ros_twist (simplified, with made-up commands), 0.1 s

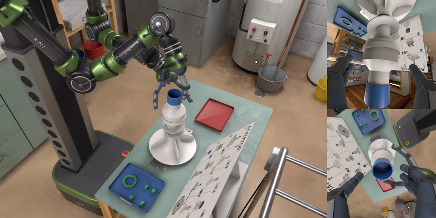R 549 -18 1105, 0 0 -100, -89 46 0, 82, tips 0 -50 146, 12 49 147, -12 49 147. L 532 12 1004, 51 -65 -56, 78 62 -1, 126, tips 0 72 145, 12 -71 147, -12 -71 147. Base. Camera 805 -683 1722, -29 64 -71, 91 41 0

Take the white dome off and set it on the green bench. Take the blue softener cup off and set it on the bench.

right_twist: {linear: {x: 0.001, y: -0.006, z: -0.001}, angular: {x: 0.00, y: 0.00, z: 0.03}}
right_gripper: {position: 0.084}
right_thumb: {thumb_x: 0.000, thumb_y: 0.000, thumb_z: 0.000}
right_index: {index_x: 0.000, index_y: 0.000, index_z: 0.000}
right_middle: {middle_x: 0.000, middle_y: 0.000, middle_z: 0.000}
left_twist: {linear: {x: 0.030, y: -0.040, z: -0.036}, angular: {x: 0.00, y: 0.00, z: 0.00}}
left_gripper: {position: 0.126}
left_thumb: {thumb_x: 0.000, thumb_y: 0.000, thumb_z: 0.000}
left_index: {index_x: 0.000, index_y: 0.000, index_z: 0.000}
left_middle: {middle_x: 0.000, middle_y: 0.000, middle_z: 0.000}
cmd_vel: {linear: {x: 0.000, y: 0.000}, angular: {z: 0.00}}
